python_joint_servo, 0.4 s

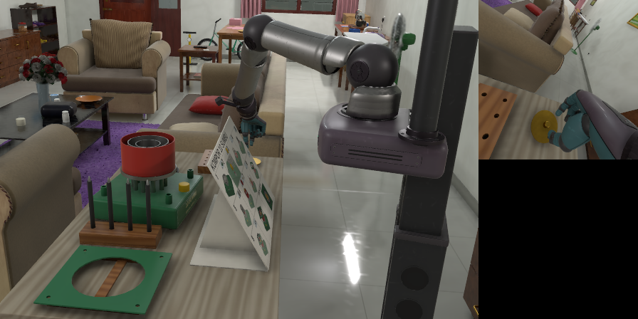R joints 27 82 -31 59 -5 25 72, 496 -502 79, 0 2 -100, -9 -100 -2, 18, tips 15 23 124, 15 70 125, 6 43 75, -10 40 66, -21 39 59. Torso joints 858. Base. Camera -3 1185 666, 28 -89 -35, -95 -31 3
arm.servo_j([0.466, 1.438, -0.547, 1.031, -0.080, 0.434, 1.255])
arm.gripper.move(0.018)
arm.move_thumb(0.015, 0.023, 0.124)
arm.move_index(0.015, 0.070, 0.125)
arm.move_middle(0.006, 0.043, 0.075)
arm.move_ring(-0.010, 0.040, 0.066)
arm.move_little(-0.021, 0.039, 0.059)
torso.move(0.858)
base.move(0.000, 0.000, 0.000)

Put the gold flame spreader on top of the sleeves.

arm.servo_j([0.483, 1.542, -0.575, 0.946, -0.066, 0.428, 1.308])
arm.move_middle(0.006, 0.044, 0.074)
arm.move_ring(-0.010, 0.040, 0.065)
